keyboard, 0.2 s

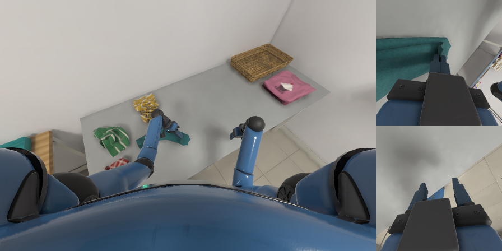R 302 707 326, 0 98 18, 100 0 0, 60. L -52 793 370, 59 76 -27, 70 -65 -31, 4. Base. Head 0 60. Camera 1626, 0 87 50, 100 0 0

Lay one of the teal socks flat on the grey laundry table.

L> a3 f3 w2 k1 l3 z2
